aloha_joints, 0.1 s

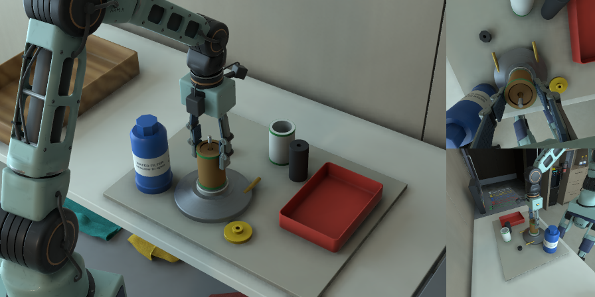R joints 10 23 -12 107 6 51 -5, 462 -152 134, -1 1 -100, -34 -94 -1, 58. Torso joints 366. Base. Camera -664 -538 1116, 74 23 -63, 27 -96 -4
[0.172, 0.400, -0.209, 1.867, 0.112, 0.898, -0.089, 0.42, 0.366, 0.000, 0.000, 0.000]

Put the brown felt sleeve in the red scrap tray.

[0.166, 0.358, -0.215, 1.835, 0.098, 0.971, -0.078, 0.39, 0.366, 0.000, 0.000, 0.000]
